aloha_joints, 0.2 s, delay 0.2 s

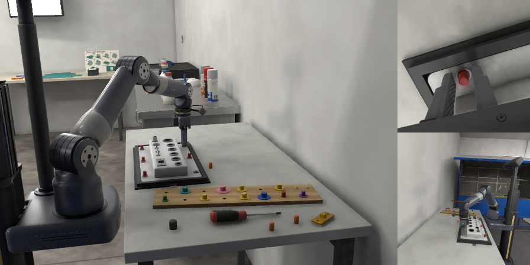R joints -51 59 46 0 75 51, 448 475 35, -1 0 -100, -2 -100 0, 24. Torso joints 460. Base. Camera 237 -1196 531, 16 95 -26, 99 -17 -3
[-0.883, 1.032, 0.810, 0.006, 1.304, 0.898, 0.22, 0.460, 0.000, 0.000, 0.000]

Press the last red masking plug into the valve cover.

[-0.832, 0.951, 0.878, 0.006, 1.317, 0.847, 0.22, 0.461, 0.000, 0.000, 0.000]
